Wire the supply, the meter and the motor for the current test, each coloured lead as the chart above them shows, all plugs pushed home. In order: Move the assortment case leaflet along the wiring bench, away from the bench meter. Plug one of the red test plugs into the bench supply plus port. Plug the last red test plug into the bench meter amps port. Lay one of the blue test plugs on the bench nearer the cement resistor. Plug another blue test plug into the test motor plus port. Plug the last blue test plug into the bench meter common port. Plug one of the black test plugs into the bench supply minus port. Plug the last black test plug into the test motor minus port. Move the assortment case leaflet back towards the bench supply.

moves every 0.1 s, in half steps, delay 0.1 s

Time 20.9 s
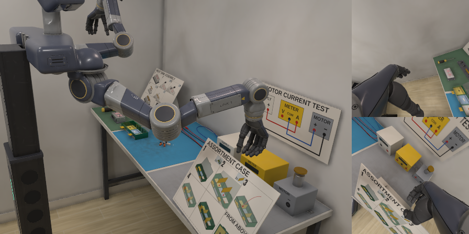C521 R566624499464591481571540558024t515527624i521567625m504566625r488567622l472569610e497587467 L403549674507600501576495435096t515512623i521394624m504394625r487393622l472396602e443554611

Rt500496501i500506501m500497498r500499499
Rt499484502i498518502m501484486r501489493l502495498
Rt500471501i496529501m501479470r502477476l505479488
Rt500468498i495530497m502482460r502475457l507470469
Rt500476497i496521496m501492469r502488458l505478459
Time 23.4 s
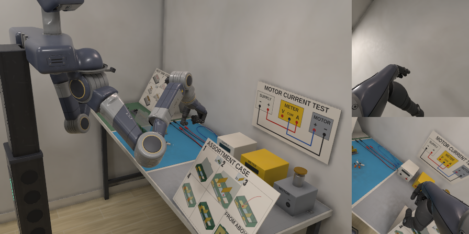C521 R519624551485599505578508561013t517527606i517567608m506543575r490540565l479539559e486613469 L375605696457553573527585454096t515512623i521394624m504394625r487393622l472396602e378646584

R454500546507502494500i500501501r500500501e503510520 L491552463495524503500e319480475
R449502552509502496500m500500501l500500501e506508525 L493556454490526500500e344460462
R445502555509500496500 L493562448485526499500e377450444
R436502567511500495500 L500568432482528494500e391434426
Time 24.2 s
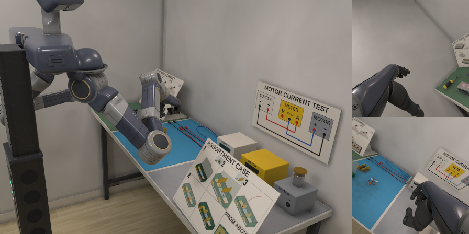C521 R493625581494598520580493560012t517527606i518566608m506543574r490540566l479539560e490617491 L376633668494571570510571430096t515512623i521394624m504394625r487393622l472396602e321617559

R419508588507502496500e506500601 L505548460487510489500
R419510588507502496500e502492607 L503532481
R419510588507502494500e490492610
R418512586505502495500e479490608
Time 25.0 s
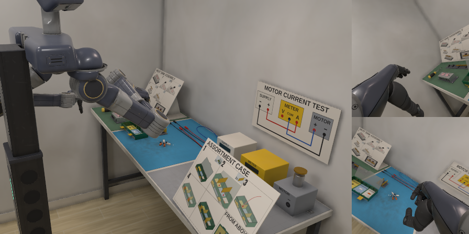C521 R458631620503596529581481556012t517527606i518566608m506543574r490540566l479539560e482614537 L377642661503577564510564424096t515512623i521394624m504394625r487393622l472396602e319611556

R465532535
R483522514504500499500
R494508501
hold
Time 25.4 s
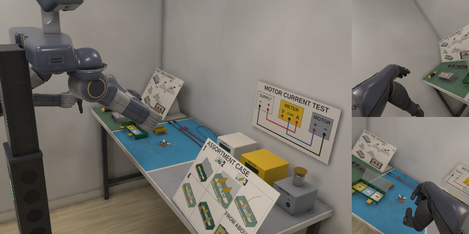C521 R451636628505595531580478555012t517527606i518566608m506543574r490540566l479539560e478614541 L377643661503577564510564424096t515512623i521394624m504394625r487393622l472396602e319611556

R499498496500500500500
hold
hold
hold
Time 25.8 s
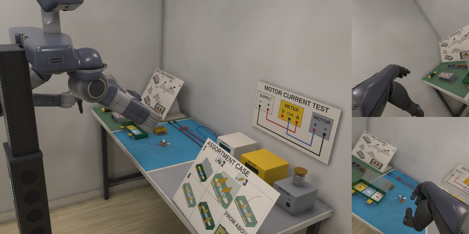C521 R451636628505595531580478555012t517527606i518566608m506543574r490540566l479539560e478614541 L377642661503577564510564424096t515512623i521394624m504394625r487393622l472396602e319611556

R501498496 L499498496
R503498495 L499498494
hold
R499498496 L499498496
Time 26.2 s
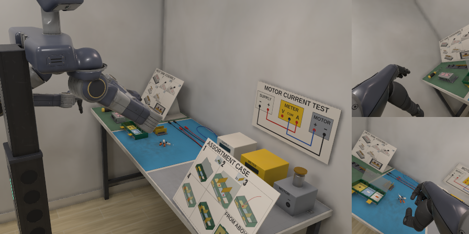C521 R451636628505595531580478555012t517527606i518566608m506543574r490540566l479539560e478615540 L377642660503577564510564424096t515512623i521394624m504394625r487393622l472396602e318611555

hold
hold
B501500500
B506503498
B514508497
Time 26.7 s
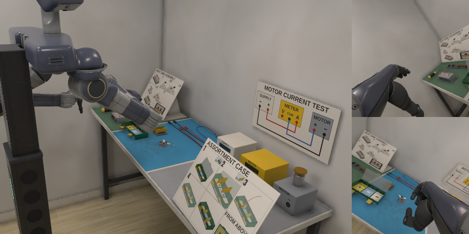C521 R452636628505595531580478555012t517527606i518566608m506543574r490540566l479539560e479615541 L378642661503576564510564424096t515512623i521394624m504394625r487393622l472396602e319611557

B522512495
B529516493
B536520492
B542523491
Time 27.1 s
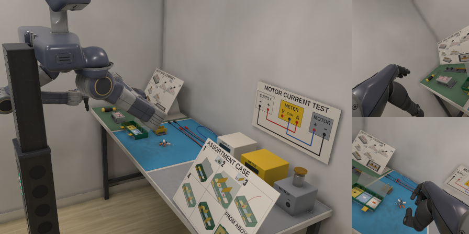C521 R460636639505595531582478554012t517527606i518566608m506543574r490540566l479539560e486615552 L387642674505576564508564424096t515512623i521394624m504394625r487393622l472396602e326611571

B547526489
B551528488
B555530487
B558531486
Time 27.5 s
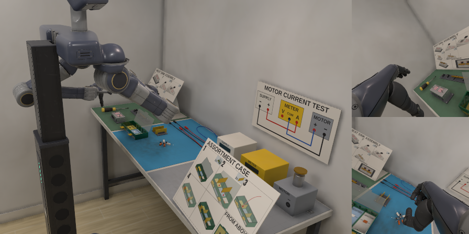C521 R476636660506595531583478551012t517527606i518566608m506543574r490540566l479539560e498615571 L404642697507576564505564423096t515512623i521394624m504394625r487393622l472396602e339611596

B559532486
B559533487
B558532487
B556531487
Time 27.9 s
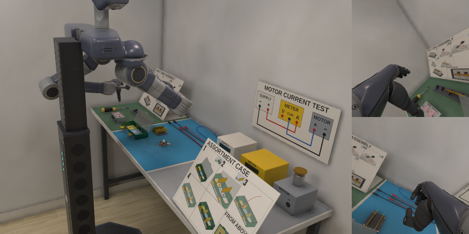C521 R496636683508595530586478547012t517527606i518566608m506543574r490540566l479539560e514615593 L425643723510577564502564423096t515512623i521394624m504394625r487393622l472396602e356611624

B553529487
B550527488
B545524490
B539522491
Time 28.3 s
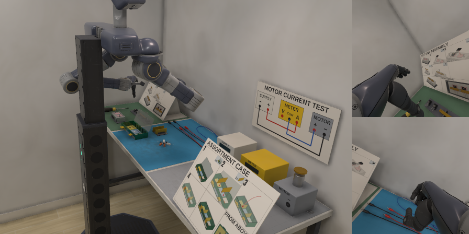C521 R513636702509595530587478544012t517527606i518566608m506543574r490540566l479539560e528615611 L444643744512577563499564423096t515512623i521394624m504394625r487393622l472396602e371611648

B532518492
B525514494
B518510496
B510506498
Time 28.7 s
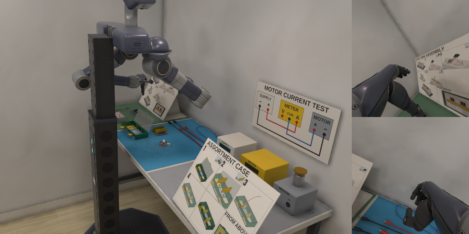C521 R522636711509595530588478542012t517527606i518566608m506543574r490540566l479539560e535615621 L454643755513577563498564423096t515512623i521394624m504394625r487393622l472396602e379610660

hold
hold
R492530497498500501500
R489566500493500503500
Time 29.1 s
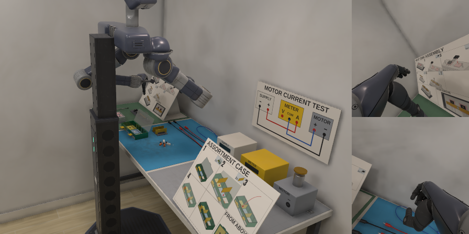C521 R522639711509595529588479542012t517527606i518566608m506543574r490540566l479539560e535616621 L454642755513576563498564423096t515512623i521394624m504394625r487393622l472396602e380611661

R488590503491498504500e482522494
R489602505488498503500e481522497
R490610502483500505500e476520506
R489610500479500507500e475514513
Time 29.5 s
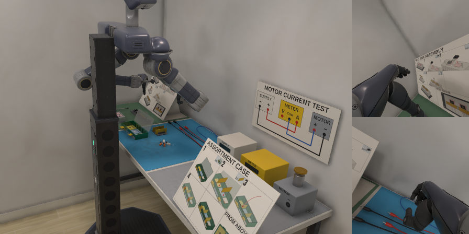C521 R520662712506598519588486545012t517527606i518566608m506543574r490540566l479539560e530621621 L455642756513577563497564423096t515512623i521394624m504394625r487393622l472396602e380611661

R494602500477498507500e475508519
R496594500477498507500e475506523
R498574501483500505500
R500552500490500502500
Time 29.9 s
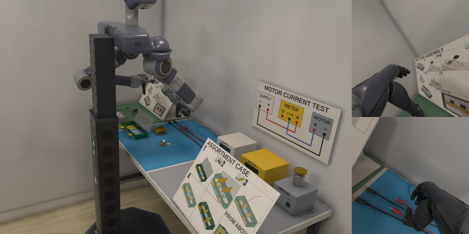C521 R519683712501600502589499546012t517527606i518566608m506543574r490540566l479539560e525622626 L455642756513577563498564423096t515512623i521394624m504394625r487393622l472396602e380611661

R499526498
R498506496
hold
hold
